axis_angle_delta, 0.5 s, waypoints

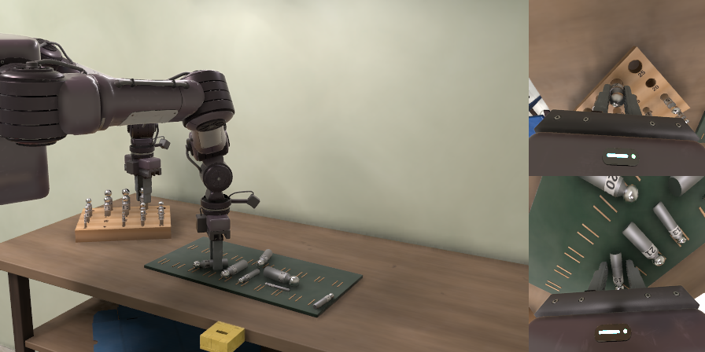R 533 -14 23, 0 0 -100, -41 -91 0, 33. L 566 409 67, -1 0 -100, 17 -98 0, 23. Base. Camera -215 -1149 586, 60 76 -25, 79 -61 2

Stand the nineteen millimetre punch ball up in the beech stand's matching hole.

right position: -0.1 0.1 -0.1; gripper: 0.0
left position: 0.0 0.1 0.1; rotation: 0.69 -0.72 0.09 0.2; gripper: 3.8
base: 0.0 0.0 0.0
